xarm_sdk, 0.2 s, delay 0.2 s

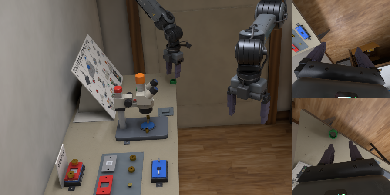R -36 -279 73, 5 -6 -100, 21 98 -5, 47. L 479 360 314, 0 0 -100, 0 100 0, 94. Base. Camera 1498 827 1027, -66 -56 -49, -60 79 -10
right.set_servo_cartesian([-35.7, -279.4, 72.8, -177.3, 3.5, 168.1])
right.set_gripper_position(425)
left.set_servo_cartesian([479.1, 359.7, 313.7, -180.0, 0.0, 180.0])
left.set_gripper_position(850)
base.move(0.0, 0.0, 0.0)

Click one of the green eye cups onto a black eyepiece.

right.set_servo_cartesian([-63.8, -301.8, 57.4, -180.2, -0.1, 169.5])
left.set_servo_cartesian([479.1, 359.6, 313.3, -180.0, 0.0, 180.0])
base.move(0.0, -0.2, 0.0)
